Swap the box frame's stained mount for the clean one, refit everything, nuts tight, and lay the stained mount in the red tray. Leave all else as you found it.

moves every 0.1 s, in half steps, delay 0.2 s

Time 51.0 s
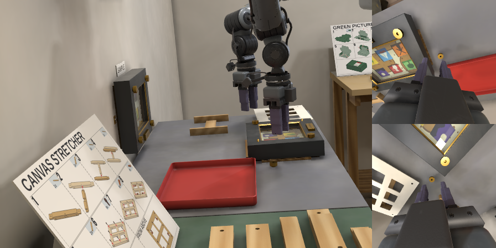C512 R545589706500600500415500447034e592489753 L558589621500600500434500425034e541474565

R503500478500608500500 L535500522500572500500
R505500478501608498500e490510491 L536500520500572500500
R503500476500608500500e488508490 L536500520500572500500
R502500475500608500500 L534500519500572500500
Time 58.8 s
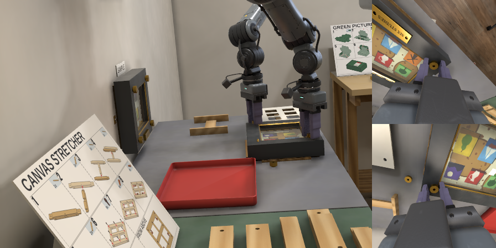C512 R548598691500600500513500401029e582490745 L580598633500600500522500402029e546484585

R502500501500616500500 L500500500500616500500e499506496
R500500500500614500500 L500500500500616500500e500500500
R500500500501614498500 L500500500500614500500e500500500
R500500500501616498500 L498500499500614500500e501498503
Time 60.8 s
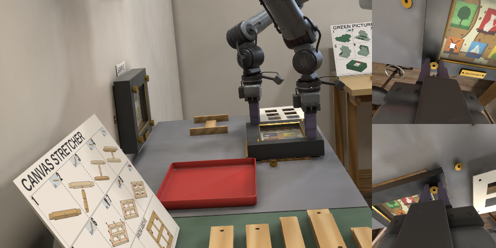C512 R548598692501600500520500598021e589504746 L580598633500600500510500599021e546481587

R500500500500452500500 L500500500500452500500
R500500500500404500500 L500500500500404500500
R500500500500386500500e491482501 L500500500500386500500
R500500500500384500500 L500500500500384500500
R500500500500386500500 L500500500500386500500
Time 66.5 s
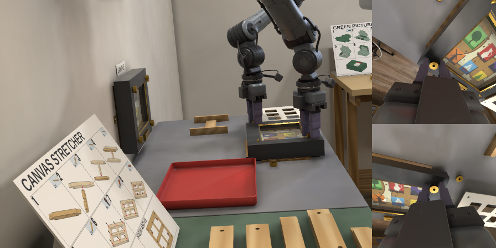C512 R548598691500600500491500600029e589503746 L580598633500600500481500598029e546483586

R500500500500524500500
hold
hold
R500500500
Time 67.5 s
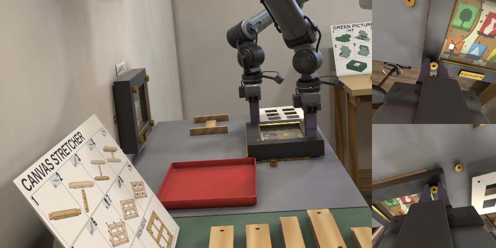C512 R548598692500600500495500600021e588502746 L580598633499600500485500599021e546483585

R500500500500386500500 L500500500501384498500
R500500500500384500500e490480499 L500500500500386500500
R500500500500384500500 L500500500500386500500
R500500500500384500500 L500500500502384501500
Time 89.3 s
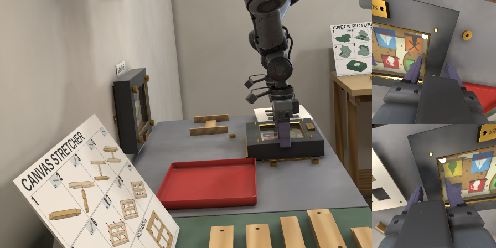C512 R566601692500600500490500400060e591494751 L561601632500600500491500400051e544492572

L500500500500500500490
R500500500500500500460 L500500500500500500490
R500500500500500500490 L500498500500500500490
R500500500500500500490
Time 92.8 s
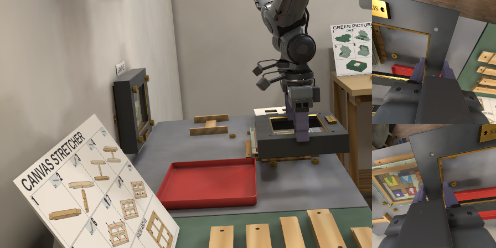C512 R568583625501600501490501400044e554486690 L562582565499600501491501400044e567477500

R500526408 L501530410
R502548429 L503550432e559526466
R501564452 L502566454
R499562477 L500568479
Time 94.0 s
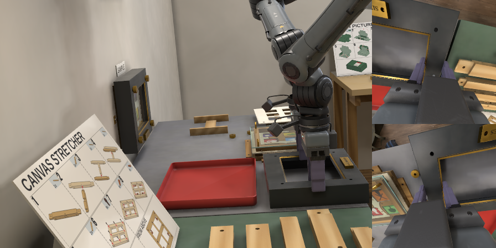C512 R568603602501600501491501400044e559500666 L563603542500600501491501400044e584486488

hold
hold
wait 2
L499500497
R500494500 L499492497
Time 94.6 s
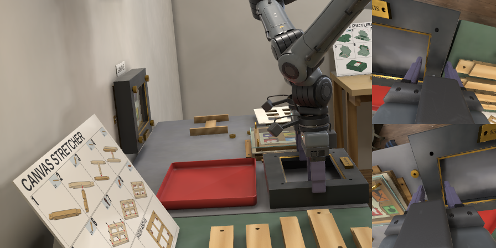C512 R568603602500600500491500400060e559500667 L563603542500600500491500400060e584486488

R500480500 L501480498
R500464500 L500464500
R500448500 L500448500
R500446500 L500446500
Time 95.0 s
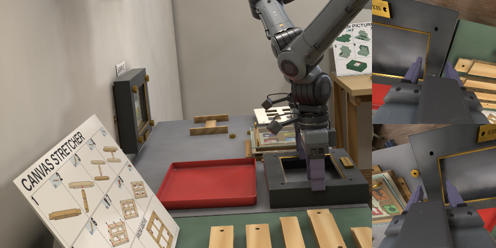C512 R568600602500600500491500400060e558498668 L563600542500600500491500400060e585484487

R500458500 L500458500
R500474500 L502474501500500500500
hold
R502498501
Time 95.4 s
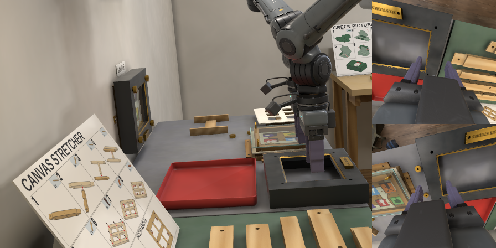C512 R568590602500600500491500400060e556493669 L562590542500600500491500400060e589481485

L500500500
hold
B501497500
B503489500
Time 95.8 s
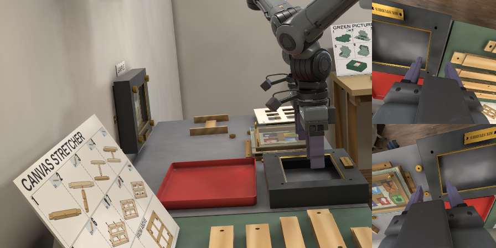C512 R568589602500600500491500400060e556493669 L563589542500600500491500400060e589481485

B506477500
B509465500
B511455499
B513448499
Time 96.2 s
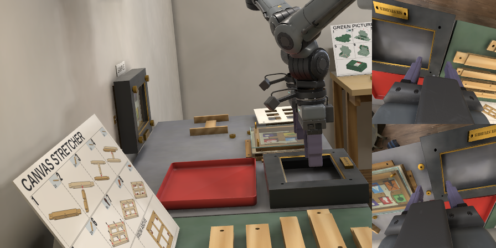C512 R567589609500600500491500400060e555493678 L561589548500600500491500400060e587481494

B515443500
B516439500
B516439500
B516442500
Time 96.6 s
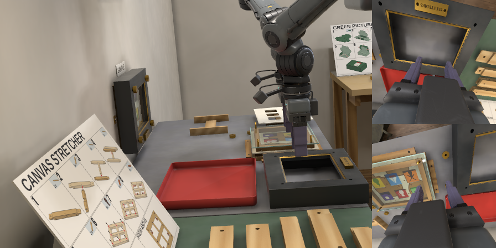C512 R563589633500600500491500400060e551493704 L558589573500600500490500400060e583481519

B514446500
B512453500
B510462500
B507473500
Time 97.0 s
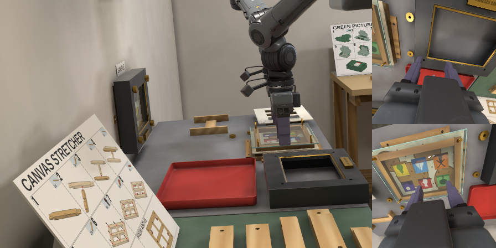C512 R559589659500600500491500400060e547493728 L553589599500600500490500400060e579481544

B504485499
hold
hold
R504500508500516500480e498496508 L504500501500484500480 B500500500
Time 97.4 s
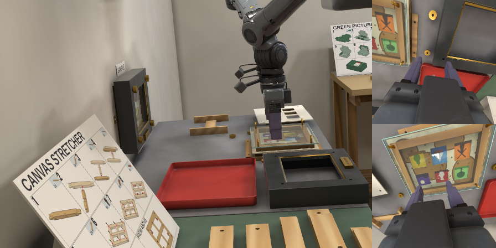C512 R557589670500600500491500400060e546493737 L551589610500600500490500400060e577481552

R507502525500536500500e495488517 L507502513500464500500
R511502545500560500500e495498536 L511504525500440500500
R517502552500580500500e494496546 L515502526500420500500
R523504560500592500500e496500553 L520502529500408500500
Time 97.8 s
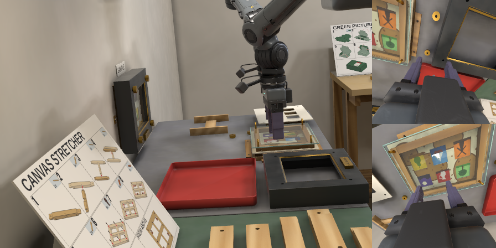C512 R558589673500600500472500404051e545492741 L552589611500600500509500400051e576481553

R521504565500598500500e496498558 L521504532500400500500
R522504568501600498500e498496558 L519504533500398500500
R521504565501598498500e503508562 L518504531500400500500
R518506556500588500500e508520559 L516506528500412500500
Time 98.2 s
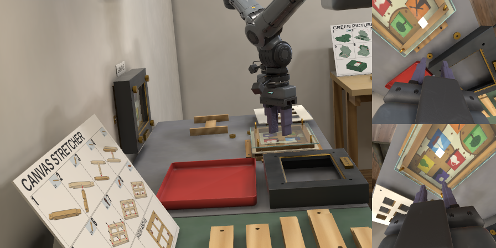C512 R563590687500600500416499445040e544491753 L557590618500600500572500431040e571484556

R516510547500574500500e510520547 L516510522500426500500
R511516531500548500500 L510516514500452500500
R506522514500522500500 L505520506500478500500
R501514504500508500500 L500514500500492500500
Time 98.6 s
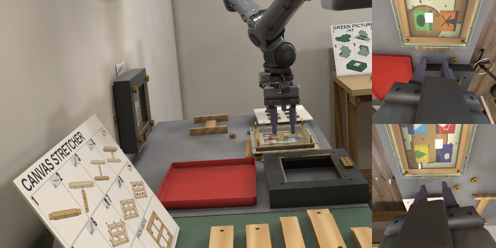C512 R567592699500600500400500503040e546495764 L560592624500600500599500485040e568487559

hold
hold
hold
hold
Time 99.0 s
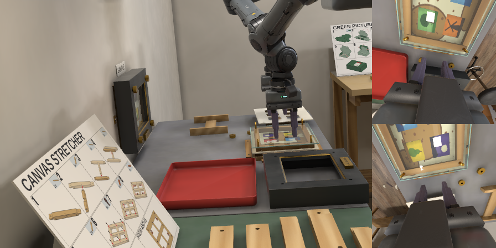C512 R567594700500600500400500509040e547497764 L560594624500600500600500491040e567488559

R501514498 L499514502
R501528498 L499528502
R501538496 L501538503
R499542496 L501540504
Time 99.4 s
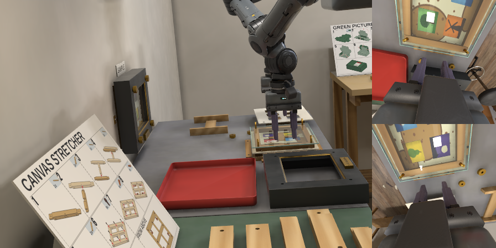C512 R567597699500600500400500509040e547499764 L560597624500600500600500491040e567490560

R500532494 L500532506
R499518491 L501520509
R497508489 L499508510
R499502489 L499502510
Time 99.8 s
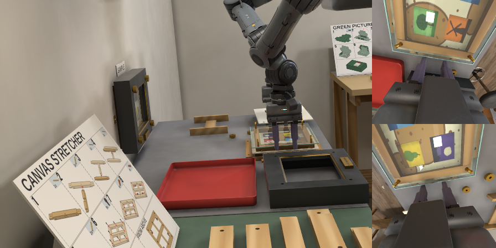C512 R567604698500600500400500509040e548503762 L560604626500600500600500491040e565494563

R499500489
R499500489498500499500
L501500509
hold
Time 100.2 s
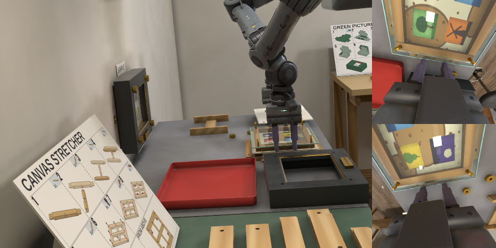C512 R567604698500600501400500509040e548503761 L560604626500600498600500491040e564494563

R499498489 L501498509
R499488489 L499486508
R499474489 L499474508
R499466489 L499466508
R499462491 L499464510
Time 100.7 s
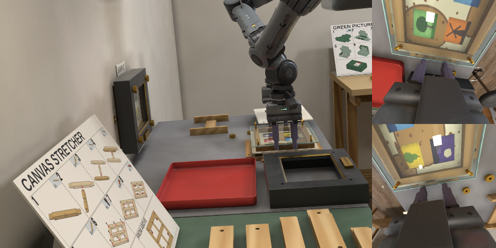C512 R567602698500600501400500509040e548502761 L560602626500600498600500491040e564493563

R492458499 L493460521e486480504
R483456515 L485456535
R467466544e499458556 L467466563
R455480568e510464581 L456480587
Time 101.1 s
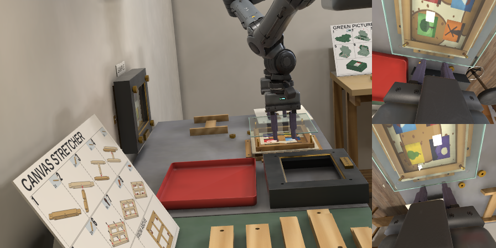C512 R565593701500600501400500509040e547497764 L558593630500600498600500491040e562490564

R447488580e519470592 L447490601
R447494582 L447494601
R445496581 L447496601
R445496581 L446498603
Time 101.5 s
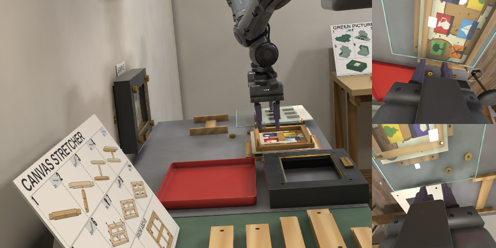C512 R555591718500600501400500509040e550490783 L549591646500600498600500491040e547491581

R446498584 L446498604
R446498584e536476564 L446496603e463500591
R445496581 L446496603e468500593
R442496582 L446496603e475502593
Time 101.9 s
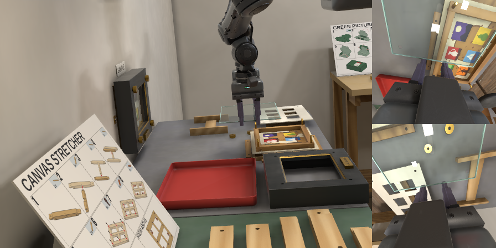C512 R544592738500600501400500509040e558485799 L537591666500600498600499491040e537493600

R444498583 L448496603e481504593
R445498581 L446496603e487502594
R445498581 L447498601e491496594
R445500581 L447500601
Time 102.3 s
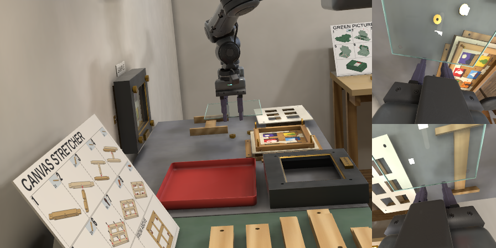C512 R532592758500600501400500509040e566481808 L526592686500600498600500491040e533494621

R447506580 L450506599
R449516576 L453514596
R454532565 L458530585
R463546551 L466544573
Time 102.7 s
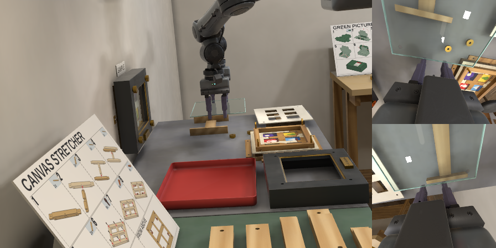C512 R521594777500600501400500509040e569481812 L515594705500600498600500491040e534495643

R477552526e483522480 L480552548
R490550505e485524481 L492548527
R494538492 L498538512
R497526489 L501524511
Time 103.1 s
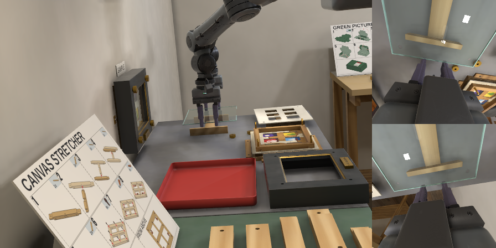C512 R516604786500600501400500509040e567486809 L509604714500600498600500491040e541501659

R497510491 L501510511
hold
hold
R499498497 L502498501
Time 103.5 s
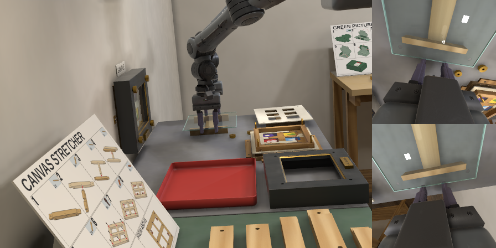C512 R516608786500600501400500509040e566488808 L509607714500600498600500491040e542503660

R500492506 L502492492
R500470506500500500500 L499472489
R503448499 L499450491
R514438477 L505438485
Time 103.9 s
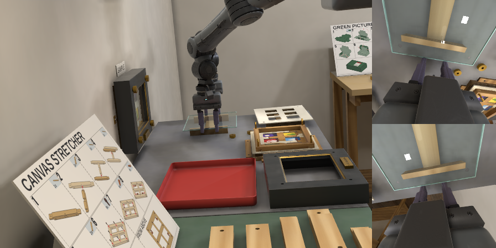C512 R516605787500600500400500509040e567487809 L510605713500600500600500491040e540501656

R530442453500500500490 L515440471501500498490
R545462426 L524460457
R554482410e494492494 L528482452e485486436
R559496401e482500484 L531496449e490492440
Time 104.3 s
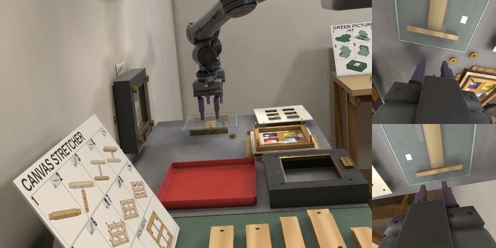C512 R522593777500600500400499509040e570481813 L512593707500600500600500491040e535495644

R559500401e479510479 L529500448
R557500401e474516471 L529500448
R556500402e469514465 L529500448
R556500402e465516457 L529500448
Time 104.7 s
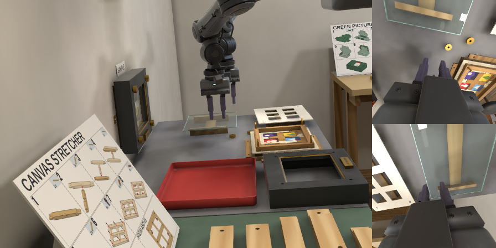C512 R534593755500600500400500509030e566482808 L519592696500600500600500491030e533494631

R558500403e462518448 L531500449
R559500401e460520441 L531500449
R558500403e460524433 L528500450
R558500403e461526425 L528500450
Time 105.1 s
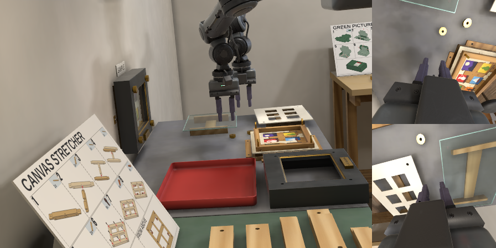C512 R547592734500600500400500509030e557486797 L525592685500600500600500491030e533494618

R556498402e464528415 L529500448
R557500401e466526407 L529500448
R556500402e473526401 L529500448
R558500403498500499500e477516394 L530500451
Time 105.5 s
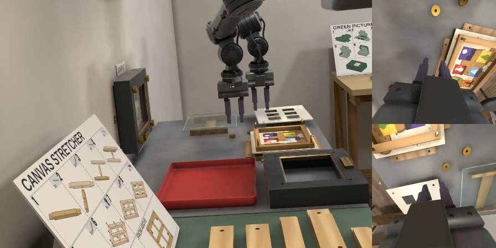C512 R560592712500600500400500509030e549492778 L532592673500600500600500491030e536494607

R558500403e479496380 L528500450
R556500402 L528500450
R556498402e500500376 L529500448
R557502407e509498379 L530504451
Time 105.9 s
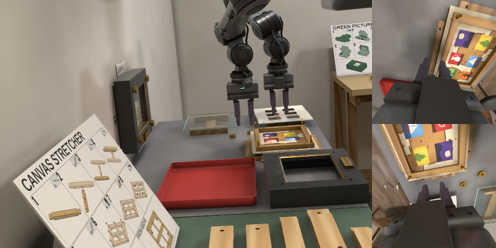C512 R572592691500600500400500509030e545495752 L538592662500600500600500491030e539493596

R550508415e516504396 L527508456
R536518440e520520431 L518518470
R519526468e518534470 L509526484
R507518492e511526493 L502518494
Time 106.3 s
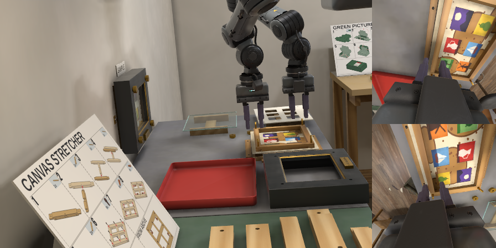C512 R583595672500600500400500509030e548496730 L544595652500600500600500491030e544493587

Re504510501
R498500499 L500500500
hold
hold
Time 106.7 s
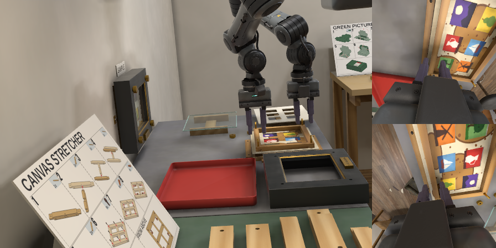C512 R584597671500600500400500509030e549500730 L544596652500600500600500491030e544494586

hold
R500518500 L499518502
R500534500 L501536503
R502538501 L502540501
R502534501 L500534500
